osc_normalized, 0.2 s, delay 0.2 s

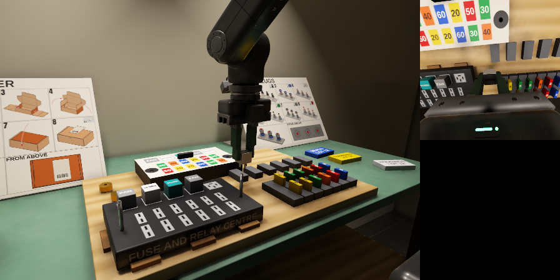R 496 75 101, 0 0 -100, -3 -100 0, 27. Camera 71 415 270, 83 -50 -25, -51 -86 0

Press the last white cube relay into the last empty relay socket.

[-0.041, 0.202, -0.012, 0.000, 0.000, 0.000, 1.00]
